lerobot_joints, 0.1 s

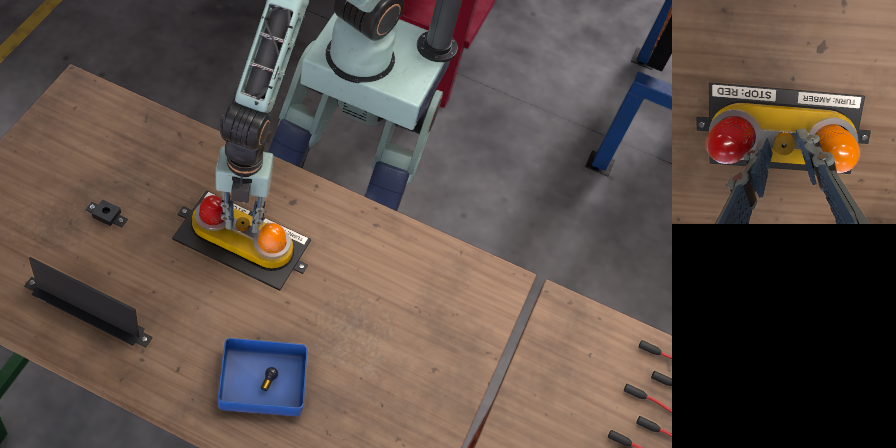R joints 17 27 16 105 -10 49 -15, 503 -33 72, 0 0 -100, -32 95 0, 37. Torso joints 320. Camera 1472 436 1646, -55 -16 -82, -42 90 10
{"j1.pos": 17.2, "j2.pos": 27.5, "j3.pos": 16.4, "j4.pos": 105.4, "j5.pos": -9.9, "j6.pos": 48.6, "j7.pos": -14.8, "grip.pos": 26, "t1.pos": 319.5}

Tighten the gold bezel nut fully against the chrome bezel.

{"j1.pos": 23.3, "j2.pos": 28.5, "j3.pos": 24.3, "j4.pos": 105.5, "j5.pos": -15.0, "j6.pos": 49.3, "j7.pos": -36.7, "grip.pos": 26, "t1.pos": 319.8}
